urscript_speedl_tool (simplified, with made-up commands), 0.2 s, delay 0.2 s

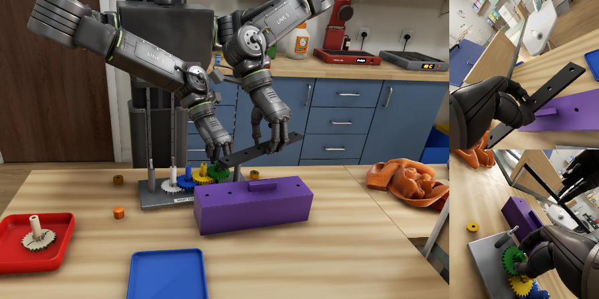R 14 406 697, 2 100 -3, 67 -4 -75, 24, tips 12 21 104, 20 58 105, 6 58 105, -9 34 50, -18 33 45. L 104 304 605, 0 100 0, -67 0 74, 23, tips 13 -22 104, 20 -57 105, 5 -57 105, -9 -36 47, -18 -35 43. Base. Camera 481, 3 47 88, 100 -7 0

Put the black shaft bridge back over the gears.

right: speedl(in_tool([-0.002, -0.001, -0.096, 0.01, 0.00, -0.04]), a=5)
right: rq_move(155)
right: set_thumb([-0.001, -0.015, 0.000])
right: set_index([0.000, 0.013, 0.000])
right: set_middle([0.000, 0.012, 0.000])
right: set_ring([0.000, 0.000, 0.000])
right: set_little([0.005, 0.000, 0.002])
left: speedl(in_tool([0.000, 0.000, 0.000, 0.00, 0.00, 0.00]), a=5)
left: rq_move(230)
left: set_thumb([0.000, 0.000, 0.000])
left: set_index([0.000, 0.000, 0.000])
left: set_middle([0.000, 0.000, 0.000])
left: set_ring([0.000, 0.000, 0.000])
left: set_little([0.000, 0.000, 0.000])
set_base([0.000, 0.000, 0.00])
